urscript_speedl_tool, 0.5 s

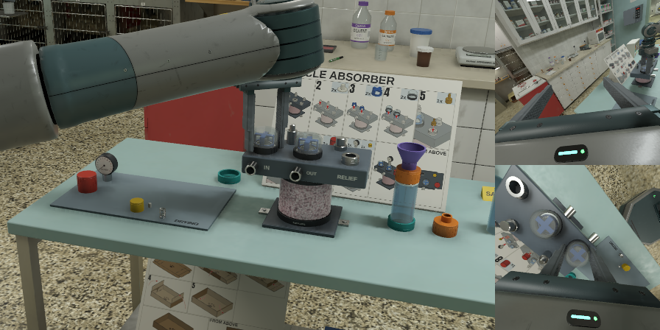R 47 407 1145, 0 100 0, -93 0 -38, 56. L -517 132 1315, 81 20 55, 53 17 -83, 128. Base. Camera 575, 1 37 93, 100 -3 0

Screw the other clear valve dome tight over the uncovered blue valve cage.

speedl(in_tool([-0.001, 0.000, 0.000, 0.00, 0.00, 0.01]), a=5) # right
rq_move(119) # right
speedl(in_tool([0.000, -0.001, 0.000, 0.00, 0.00, 0.00]), a=5) # left
rq_move(0) # left
set_base([0.000, 0.000, 0.000])
